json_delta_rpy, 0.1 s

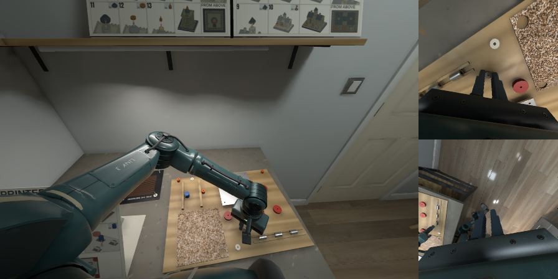R 285 -468 283, 0 -1 -100, -50 -86 1, 12. L 376 -19 21, 0 0 -100, 27 96 0, 16. Base. Camera 112 29 594, 77 27 -58, 33 -94 0

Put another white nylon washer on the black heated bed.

{"left": {"position": {"x": 0.3, "y": 2.1, "z": 14.0}, "rotation": {"roll": 0.4, "pitch": 0.1, "yaw": 0.5}, "grip": 0.08}}
